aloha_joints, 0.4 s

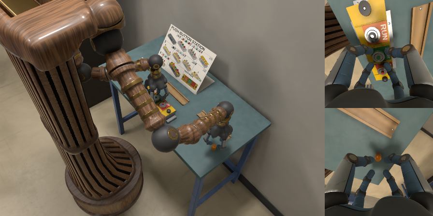R joints 102 63 -113 96 59 -72 118, 425 -645 89, 0 0 -100, -41 -91 0, 46, tips 0 -33 179, 33 0 179, 0 33 179, -32 0 179. L joints 77 -17 -117 97 -15 -104 -116, 402 -176 90, 0 -1 -100, 90 44 -1, 53, tips 0 36 179, 36 0 179, 0 -36 179, -37 0 179. Torso joints 638. Base. Camera -389 -1063 1458, 43 45 -78, 73 -68 1
[1.339, -0.294, -2.041, 1.688, -0.259, -1.811, -2.027, 0.27, 0.000, 0.036, 0.179, 0.036, 0.000, 0.179, 0.000, -0.036, 0.179, -0.037, 0.000, 0.179, 1.785, 1.102, -1.973, 1.672, 1.034, -1.262, 2.062, 0.24, 0.000, -0.033, 0.179, 0.033, 0.000, 0.179, 0.000, 0.033, 0.179, -0.032, 0.000, 0.179, 0.638, 0.000, 0.000, 0.000]

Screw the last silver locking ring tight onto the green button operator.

[1.228, -0.401, -1.832, 1.685, -0.389, -1.779, -1.295, 0.27, 0.000, 0.036, 0.179, 0.036, 0.000, 0.179, 0.000, -0.036, 0.179, -0.037, 0.000, 0.179, 1.785, 1.103, -1.973, 1.674, 1.034, -1.263, 2.063, 0.24, 0.000, -0.033, 0.179, 0.033, 0.000, 0.179, 0.000, 0.033, 0.179, -0.033, 0.000, 0.179, 0.637, 0.000, 0.000, 0.000]
